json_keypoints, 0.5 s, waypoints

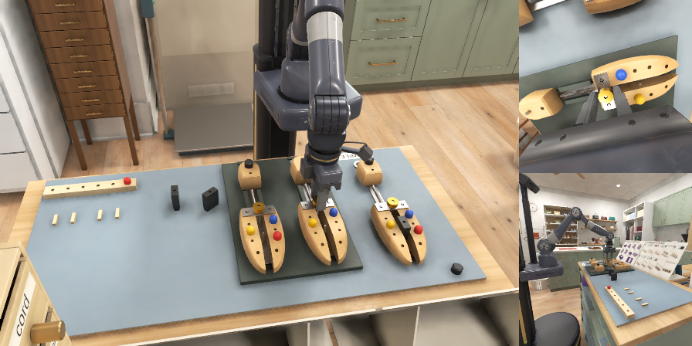R 573 -183 78, 0 1 -100, 99 -12 0, 31. Base. Camera 1218 -551 766, -72 25 -64, 32 95 1
{"arm": {"points": [572.5, -183.3, 198.3, 547.8, -179.6, 78.3, 598.0, -185.7, 78.4]}, "base": [0.0, 0.0, 0.000]}

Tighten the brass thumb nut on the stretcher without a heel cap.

{"arm": {"points": [573.3, -184.0, 199.3, 556.7, -179.4, 79.3, 590.0, -187.2, 79.3]}, "base": [0.1, 0.8, 0.000]}
